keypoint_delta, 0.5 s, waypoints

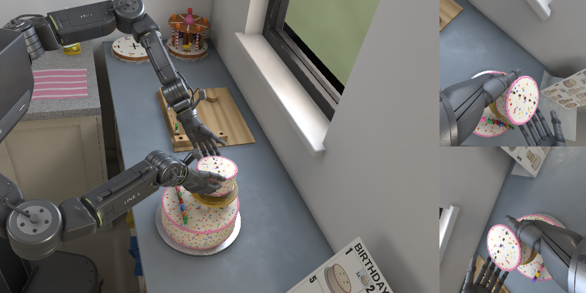R 60 767 757, 31 26 92, 52 76 -39, 16, tips 58 74 72, 26 99 98, 5 106 103, -16 100 99, -36 84 85. L 59 767 818, 26 27 -93, -54 -76 -37, 16, tips 58 -74 73, 26 -99 98, 5 -106 104, -17 -99 99, -37 -85 85. Base. Camera 1909, 8 67 74, 99 -12 0

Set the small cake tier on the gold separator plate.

R498517502506506496492483508i500500501m500487505r500500500l500500500 L496516497511506505496482493t500500500i500501500m501513505r500499500l500500500 B500500500
